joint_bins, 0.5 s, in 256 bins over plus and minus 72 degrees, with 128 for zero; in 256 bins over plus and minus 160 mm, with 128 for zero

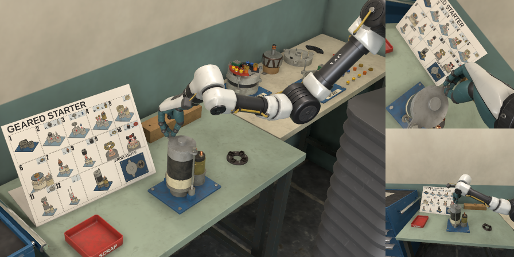R joints 30 12 81 -18 -87 49, 550 -399 205, 0 1 -100, 56 -83 -1, 1, tips 15 39 123, 25 56 125, 6 55 125, -10 40 57, -21 41 52. Torso joints 449. Base. Camera 1197 760 1107, -44 -71 -56, -86 50 5

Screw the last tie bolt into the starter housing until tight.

160 120 71 108 101 210 0 128 127 129 129 129 129 128 129 129 128 129 127 128 129 127 128 128 128 128
